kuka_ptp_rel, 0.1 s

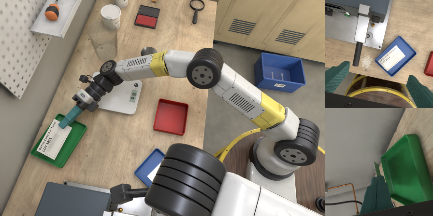R joints 21 66 17 58 64 53 -33, 884 -92 73, 51 82 -28, -8 -28 -96, 0. L joints -17 8 -2 87 -9 88 16, 509 101 342, 0 0 -100, 0 -100 0, 110. Camera 557 133 863, -2 -42 -91, -98 -17 10

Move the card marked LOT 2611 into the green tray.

R: PTP_REL {A1 -0.43, A2 -0.09, A3 -0.51, A4 -0.01, A5 -0.59, A6 -0.54, A7 0.28}
